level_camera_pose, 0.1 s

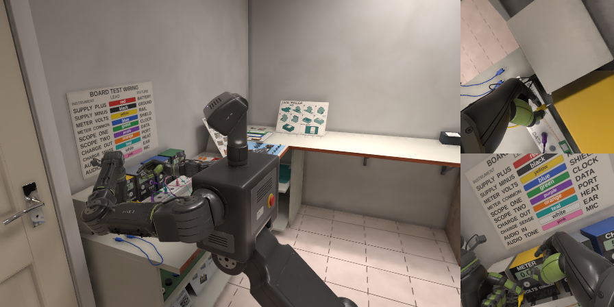R -410 493 1201, -81 29 -51, -59 -36 72, 12, tips 15 27 124, 15 66 126, 7 43 74, -10 40 66, -21 39 59. L -461 574 1113, 17 70 70, 26 -71 65, 1, tips 15 -35 125, 16 -57 125, 7 -45 63, -10 -43 56, -22 -42 51. Base. Camera 665, -1 32 95, 100 2 0
R397623550419529449441464572012t500500500i500500500m500500500r500500500l500500500 L385644528517570570526429565001t500500500i500500500m500500500r500500500l500500500 B500500500

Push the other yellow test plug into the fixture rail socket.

R397623550419529448441464572013 L384645530526568569524427564000t501489497i501508497
